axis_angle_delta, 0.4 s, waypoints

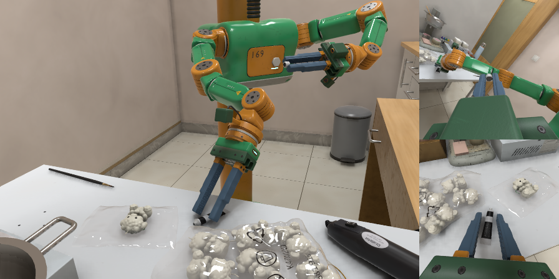R 551 -381 720, 35 -66 -66, -91 -40 -8, 30. L 378 -89 928, -4 -100 1, -76 4 65, 13. Camera 986 -540 1039, -87 34 -37, 38 92 -5

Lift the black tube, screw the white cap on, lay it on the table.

right position: 0.0 -0.1 -0.2; rotation: 0.44 0.14 0.89 0.2
left position: 0.0 0.0 0.0; rotation: -0.96 -0.23 0.16 0.1; gripper: 1.1
